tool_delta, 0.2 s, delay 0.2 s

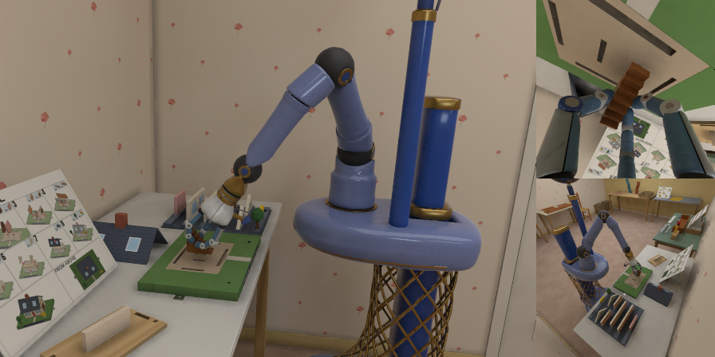R -174 453 1104, -53 84 10, -15 2 -99, 20, tips 0 -27 147, 10 9 142, -10 9 142. Base. Camera 522, 1 24 97, 100 -5 0

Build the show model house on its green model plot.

R500500504500501501485t500525488i503484497m497484497 B500500500
